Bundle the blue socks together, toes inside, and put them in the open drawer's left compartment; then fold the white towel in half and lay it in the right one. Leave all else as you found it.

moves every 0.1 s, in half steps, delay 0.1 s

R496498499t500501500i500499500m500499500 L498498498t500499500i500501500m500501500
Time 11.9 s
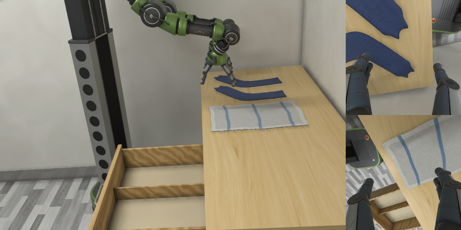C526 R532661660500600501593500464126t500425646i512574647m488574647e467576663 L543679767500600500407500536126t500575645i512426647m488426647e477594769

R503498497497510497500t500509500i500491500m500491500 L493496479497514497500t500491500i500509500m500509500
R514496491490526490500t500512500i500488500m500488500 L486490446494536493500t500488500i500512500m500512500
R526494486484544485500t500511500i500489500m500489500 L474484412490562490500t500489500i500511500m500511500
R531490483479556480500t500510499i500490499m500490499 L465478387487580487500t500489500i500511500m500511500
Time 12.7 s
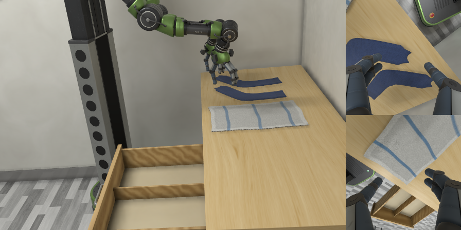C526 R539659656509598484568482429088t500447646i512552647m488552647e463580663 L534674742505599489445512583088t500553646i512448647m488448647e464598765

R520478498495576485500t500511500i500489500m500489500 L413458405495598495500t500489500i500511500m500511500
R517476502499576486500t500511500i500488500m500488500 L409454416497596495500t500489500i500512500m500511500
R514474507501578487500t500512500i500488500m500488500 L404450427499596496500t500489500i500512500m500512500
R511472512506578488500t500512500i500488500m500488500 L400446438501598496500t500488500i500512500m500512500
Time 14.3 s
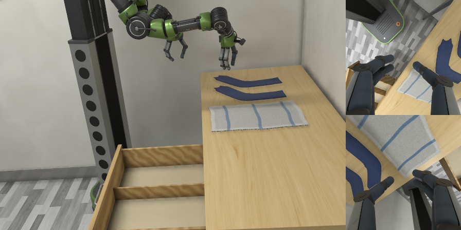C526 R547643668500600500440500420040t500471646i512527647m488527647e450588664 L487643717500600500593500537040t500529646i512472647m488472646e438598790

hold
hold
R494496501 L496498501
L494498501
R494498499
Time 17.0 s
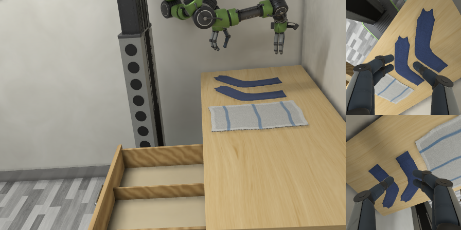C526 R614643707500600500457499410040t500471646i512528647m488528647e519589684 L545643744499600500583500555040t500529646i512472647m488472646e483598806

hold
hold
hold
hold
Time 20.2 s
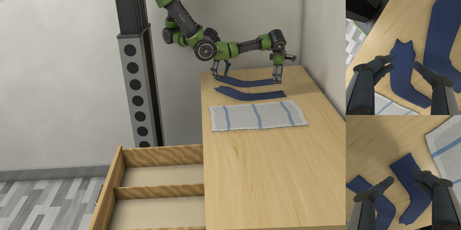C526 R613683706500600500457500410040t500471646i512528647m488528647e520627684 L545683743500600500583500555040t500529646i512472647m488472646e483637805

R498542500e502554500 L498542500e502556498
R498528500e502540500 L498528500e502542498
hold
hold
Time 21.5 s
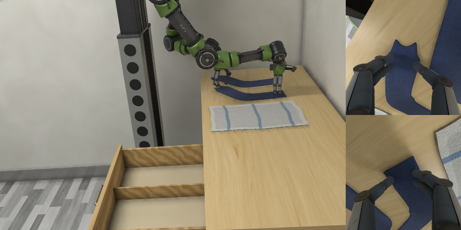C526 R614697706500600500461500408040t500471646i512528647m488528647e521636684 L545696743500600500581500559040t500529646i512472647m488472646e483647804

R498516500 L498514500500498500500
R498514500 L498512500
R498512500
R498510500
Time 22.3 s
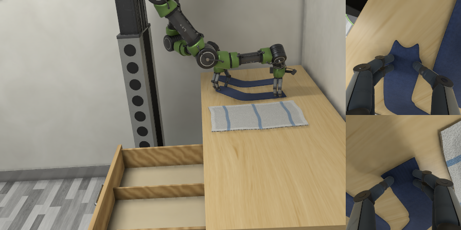C526 R614700706500600499462499408040t500471646i512528647m488528646e521636684 L545700743500600500580500560040t500529646i512472647m488472646e483647804

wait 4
Rt500501500i500499501m500499501 Lt500499500i500501500m500501500
Rt500505500i500496500m500496500 Lt500495500i500505500m500504500
Ri500495500
Rt500505500i500495500m500495500 Lm500504500
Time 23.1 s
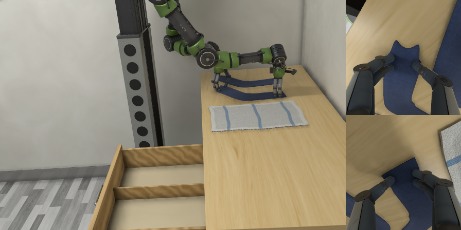C526 R614700706500600499462499408037t500473645i512527647m488527646e521636684 L545700742500600500580500560036t500527645i512474646m488473646e484647804

Rt500505500i500495500m500496500 Lt500496500i500504500m500504500
Rt500505500i500496500m500496500 Lt500496500i500504500m500504500
Rt500505500i500496500m500496500 Lt500496500i500504500
Rt500505500i500496500m500496500 Lt500496501i500504501m500504501
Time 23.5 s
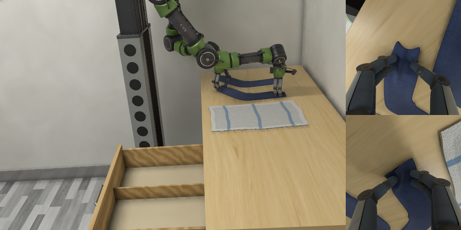C526 R614700706500600500462500408027t500479645i512522646m488523646e521636684 L545700742500600500580500560028t500523645i512478646m488478646e484647804

Rt500505500i500496500 Lt500496501i500504501
Rt500505500i500496500m500496500 Lt500496500i500504500m500504500
Rt500504500i500496500 Lt500494500i500505500m500505500
Rt500504501i500496501m500497501 Lt500494500i500505500m500505500
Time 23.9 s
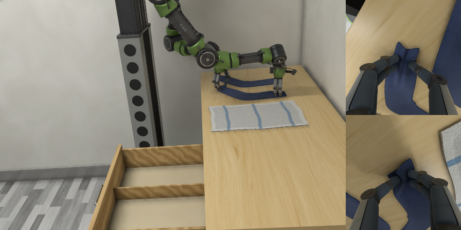C526 R614700706500600500462500408017t500484645i512518646m488519646e521636684 L545700742500600500580500560020t500519646i512482647m488481646e484647804

Rt500504501m500497501 Li500505500m500504500
Rt500505500i500496500m500497500 Lt500495500i500505500m500504500
Rt500506500i500495500m500496500 Lt500495500i500505500m500505500
Rt500506500i500495500m500495500 Lt500495500i500504500
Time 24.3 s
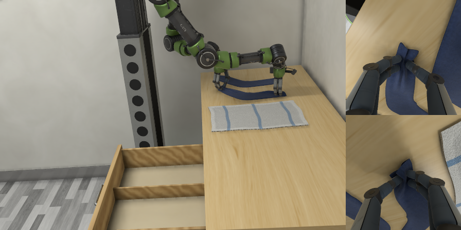C526 R614700706500600500462500408009t500489646i512514646m488516646e521636684 L545700742501600500580499560009t500513645i512488646m488486646e484647804

Rt500505500i500496500 Lt500495500i500504500m500504500
Rt500505500i500495500m500496500 Lt500495500i500504500m500504500
Rt500506499i500495500m500496500 Lt500495500i500504500m500504500
Rt500501499i500495500m500495500 Lt500501500i500505500m500504500
R496508498500500500500i500499499 Lt500501500i500505500m500505500
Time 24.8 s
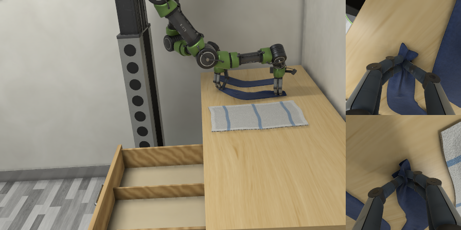C526 R614700706500600500462500408001t500494647i512511647m488512647e521636684 L545700742501600500580499560000t500508646i512492647m488490647e484647804

Rt500501499i500499499m500494500 Li500506500m500505500
Rm500494499 Li500501500m500506500
Rt500506498i500496499m500497499 Lm500506500
Rt500512494i500490496m500492496 Lm500507499
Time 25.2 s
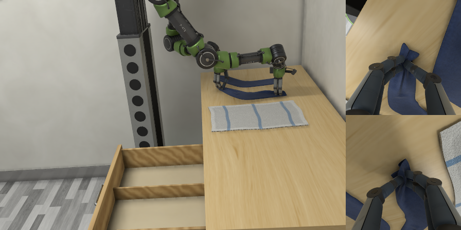C526 R614700705500600500462500408001t500492646i512511647m488509647e521636684 L545700742500600500580500560000t500510646i512494647m488494647e484647804

Rt500518490i500486494m500488494 Lt500494498i500506498m500505498
Rt500518490i500485494m500487494 Lt500487494i500511495m500509495
Ri500486494 Lt500482491i500516493m500513493
L498508502
hold
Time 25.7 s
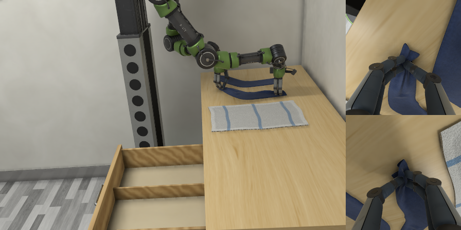C526 R614700705500600500462500408000t500493645i512509646m488509646e521636684 L545700742500600500580500560000t500508645i512496646m488496647e484647804

hold
R498484508 L498484508
R498460518 L498462518
R503434536 L501436532
R503422552 L501422546
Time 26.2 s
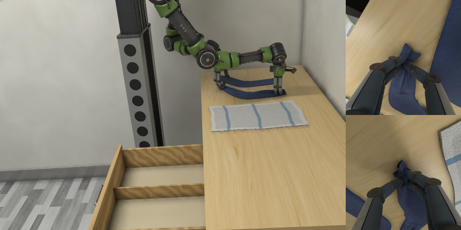C526 R614697707500600500462500408000t500494645i512509646m488509646e521636684 L545697744500600500580500560000t500508645i512496646m488496647e483647804

R503430574500498500500 L499432564500498500500
R504448590500496500500 L499448580500496500500
R506464602500494500500 L500466588500494500500
R508474606502492500500 L500474592500492500500
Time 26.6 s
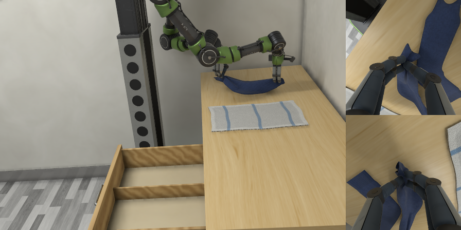C526 R615686719500600500463500407000t500494645i512509646m488509646e523635688 L545686754500600500579500561000t500508645i512496646m488496647e478645808

R508478608502492500500 L500480594
R508484606502494500500 L502484594502494500500
R508498604500494500500 L502500592502494500500
R510518598 L504520588
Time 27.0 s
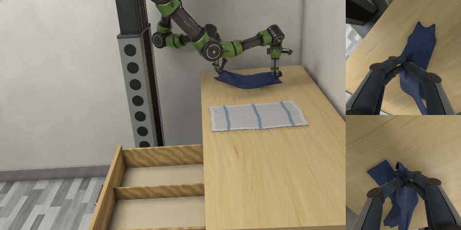C526 R616683736500600500467500406000t500494645i512509646m488509646e527631695 L546683770499600500577501563000t500508645i512496646m488496647e467642811

R512548584 L507548576
R513568566502498498500 L511568562
R511572548 L511574546
R509562534 L511560532500498498500
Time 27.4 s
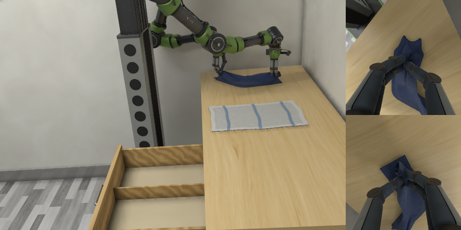C526 R619691750499600500468500405000t500494645i512509646m488509646e532625702 L547691782499600500576501565000t500508645i512496646m488496647e457639807

R504538520506500500500 L514518512500498496500
R500516508510500500500 L522472494500498494500
R500500500514500500500 L538438475500498492500
R498496496518500500500 L549426461498498488500
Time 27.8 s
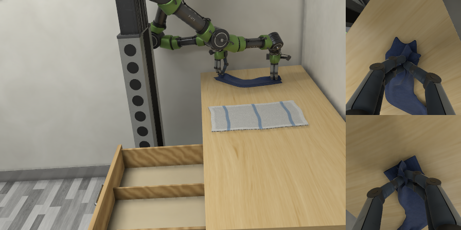C526 R620697754499600503469503405000t500494645i512509646m488509646e536621705 L550693784501600500576500565000t500508645i512496646m488496647e455639803

R500496494518500500500 L561430449496494486500
R498496496520500502500 L569440441496492484500
R498498496518500502500 L577454437494490482500
R498498496518500502500 L581470434494490482500
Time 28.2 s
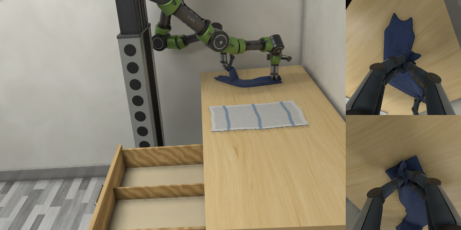C526 R620697754499599513469512406000t500494645i512509646m488509646e535622702 L561682776509600498573495568000t500508645i512496646m488496647e465643802

L581490434492490482500
R496498498508500500500 L581508432490490482500
L579526435490488482500
L577540437490490482500
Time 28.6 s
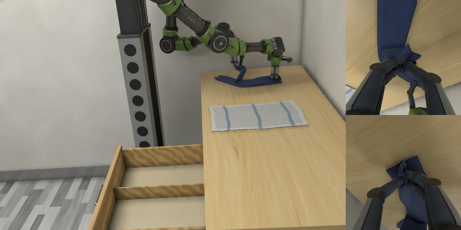C526 R620697753499598520469518407000t500494645i512509646m488509646e535623700 L575681766519598494569491572000t500508645i512496646m488496647e477647798

R498498500 L571554443490492484500
L565564449492494486500
L551564459494498488500
L537556467
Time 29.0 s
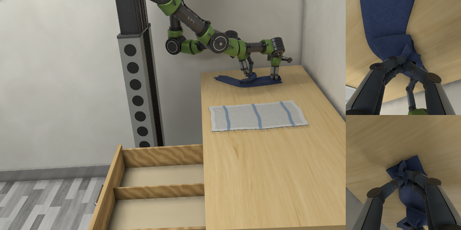C526 R620697753499598520469519407000t500494645i512509646m488509646e535624700 L587690756527596490564489576000t500508645i512496646m488496647e486648793

L520538482496500494500
hold
hold
hold
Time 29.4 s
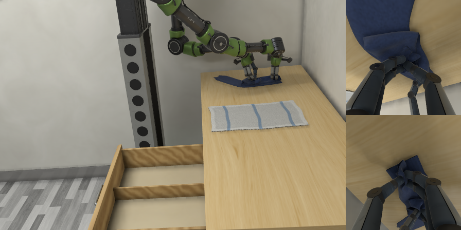C526 R620697754499598520469519407000t500494645i512509646m488509646e535623700 L591696753530595488564489576000t500508645i512496646m488496647e489648792

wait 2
L500498498
R500498498
hold
R500498498
hold
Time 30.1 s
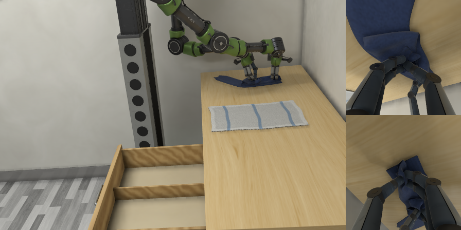C526 R620697753499598520469519407000t500494645i512509646m488509646e535623700 L591696753530595488564489576000t500508645i512496646m488496647e489648792

hold
Lt500487493i500509495m500509495
Lt500503498i500493499m500493499
Lt500522501i500476501m500476501
Lt500528501i500471501m500471501
Lt500526501i500473500m500473500
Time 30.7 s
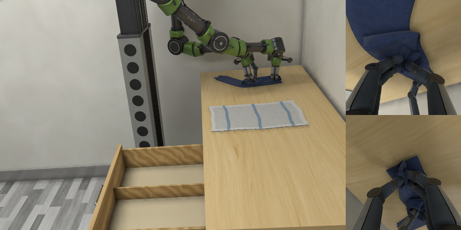C526 R620697753499598520469519407000t500494645i512509646m488509646e535623700 L591696753530595488564489576016t500518645i512485647m488485647e489648791

Lt500513500i500484499m500485499
Li500493500
Lm500498500
L494484502i500499500
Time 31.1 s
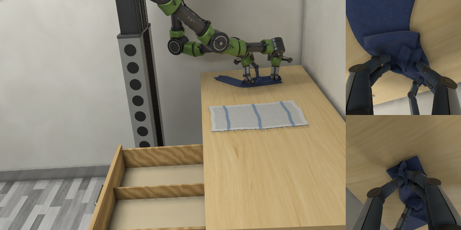C526 R620697753499598520469519407000t500494645i512509646m488509646e535623700 L591696753530595488564489576055t500537645i512465647m488465646e489648791

L486456504
L466434519502502504500
L439430537506506508500
L415444560510508516500
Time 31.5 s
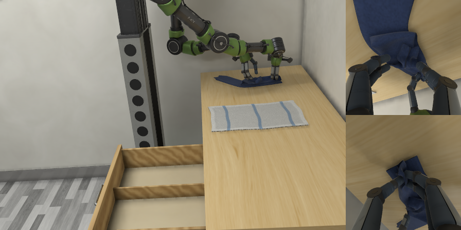C526 R620697753499598520469519407000t500494645i512509646m488509646e535623700 L588689755529595489564489576055t500537646i512464646m488464646e488648792

L397466576512512520500
L392482584514512524500
L388492588514514526500
L390504586514512526500
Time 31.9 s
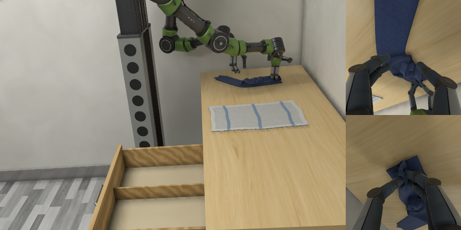C526 R620697753499598520469519407000t500494645i512509646m488509646e535623700 L572684767518598493570492571055t500537646i512464646m488464646e477647798

L392520584512512524500
L401536576510508522500
L415546566506506520500
L439542547504504514500
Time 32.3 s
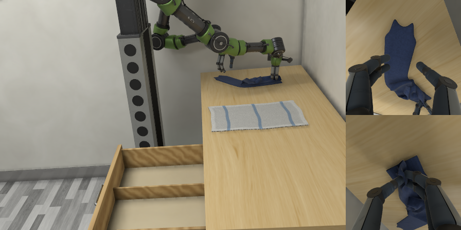C526 R620697753499598520469519407000t500494645i512509646m488509646e535623700 L555687781505600499575497566055t500537646i512464646m488464646e462642803

L462528527
hold
hold
hold
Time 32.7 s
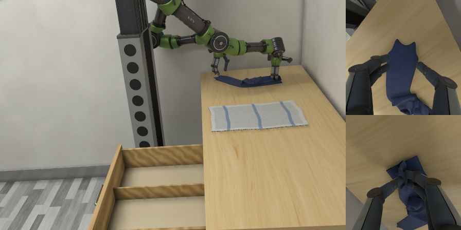C526 R620697753499598520469519407000t500494645i512509646m488509646e536623700 L549692785500600500576500565055t500537646i512464646m488464646e454639804

hold
L498514496t500495500i500505500m500505500
L498530494
L498540494t500495500m500505500
L498540494t500495500i500505500m500505500
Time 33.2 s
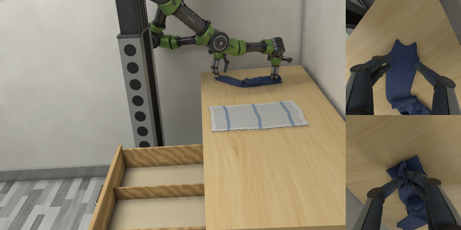C526 R620697753499598520469519407000t500494645i512509646m488509646e535623700 L549695785500600501576500565048t500533646i512468646m488468647e454639804

L498532496t500495500i500505500m500505500
L498522496t500495500i500505500m500505500
L498512498500500500500t500495500i500505500m500505500
Lt500495500i500505500m500505500
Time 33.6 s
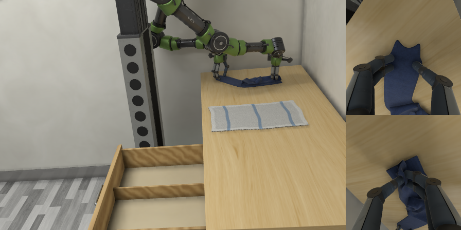C526 R620697753499598520469519407000t500494645i512509646m488509646e535623700 L549700784500600500576500565038t500528646i512473646m488473646e455639804

Lt500495500i500505500m500505500
Lt500495500i500505500m500505500
Lt500495500i500505500m500504500
Lt500495500i500504500m500504500
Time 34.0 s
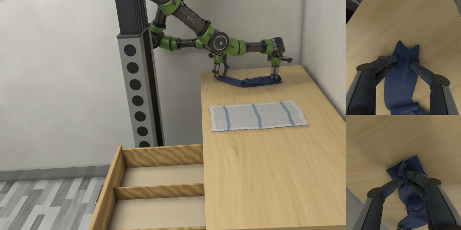C526 R620697753499598520469519407000t500494645i512509646m488509646e536623700 L549700784500600500576500565028t500523645i512478646m488478646e455639804

Lt500495500i500504500m500504500
Lt500495500i500504500m500504500
Lt500495500i500504500m500504500
Lt500496500i500504500m500504500
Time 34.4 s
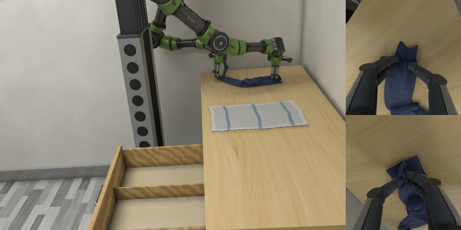C526 R620697753499598520469519407000t500494645i512509646m488509646e536623700 L549700784500600500576500565018t500517645i512483646m488482646e455639804

Lt500496500i500504500m500504500
Lt500496500i500504500
Lt500496501i500504501m500503501
Lt500496501i500504501m500503501
Lt500496500i500504500m500504500
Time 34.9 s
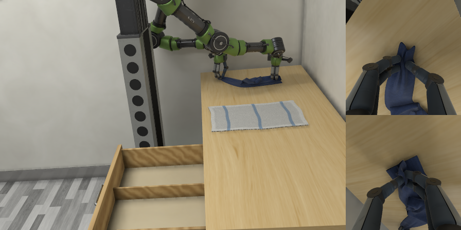C526 R620697753499598520469519407000t500494645i512509646m488509646e536623700 L549700784500600500576500565008t500512645i512487646m488486646e455639804

Lt500495500i500505500m500505500
Lt500495500i500506500m500505500
L500502498t500495500m500504500
L506484494500500498500t500500499i500506500m500505500
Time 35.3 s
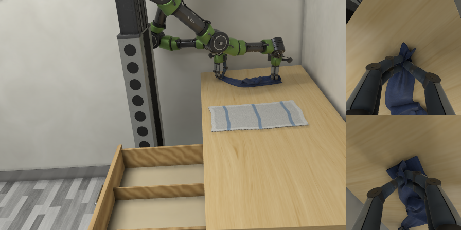C526 R620697753499598520469519407000t500494645i512509646m488509646e536623700 L549700784500600500576500565000t500508646i512491647m488491647e455639804

L516462486t500500499i500502499m500506500
L532436473498498494500
L543422463498498492500m500506499
L555422455496494488500t500495498i500506498m500504498
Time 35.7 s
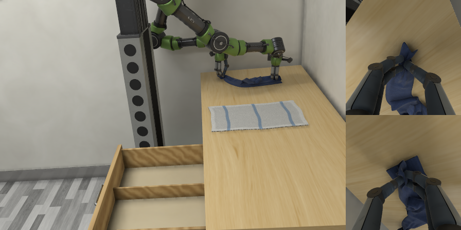C526 R620697753499598520469519407000t500494645i512509646m488509646e536623700 L551695783501600500576499565000t500509646i512492647m488494648e457640804

L565430449496492484500t500489495i500511496m500508496
L573442443494490482500t500483491i500515493m500512493
L579454439494490482500t500482491i500515493m500513493
L583472436492490482500
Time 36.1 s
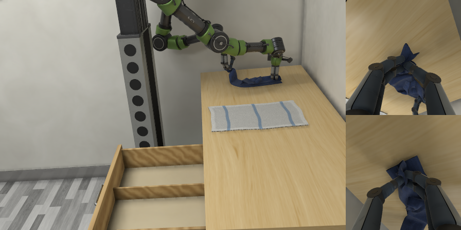C526 R620697753499598520469519407000t500494645i512509646m488509646e535623700 L562684775509600498573495568000t500509645i512495647m488496647e467644802

L585492434490490482500
L583512434490490482500i500513494
L581530436490490480500
L575546441490490482500
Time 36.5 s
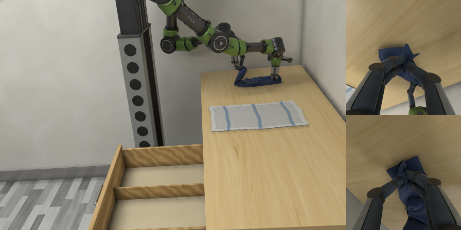C526 R620697753499598520469519407000t500494645i512509646m488509646e535623700 L576681765519598494568491573000t500508645i512495646m488496647e480647797

L569556447492494484500
L555558455494496488500
L539554467494500492500
L524536480496500494500
